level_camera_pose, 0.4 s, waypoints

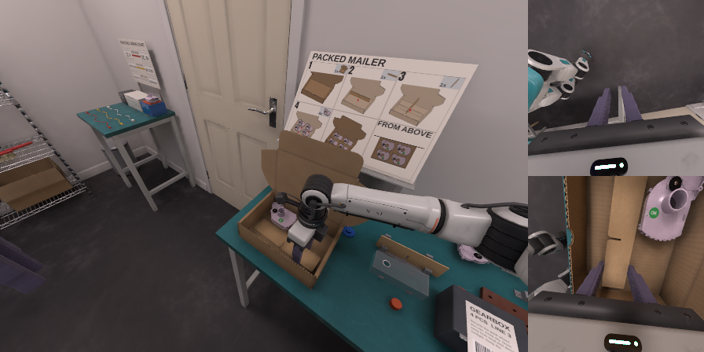R 116 545 294, 0 100 0, 65 0 76, 53. L -387 323 135, 4 100 1, -74 2 67, 25. Base. Head 0 39. Camera 562, 0 64 77, 100 0 0
R529636324500600500565500576053 L403581284504600501426502567025 B500500500 E500500

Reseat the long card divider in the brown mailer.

R528627322500600500565500576049 L416583291525597503464506593029
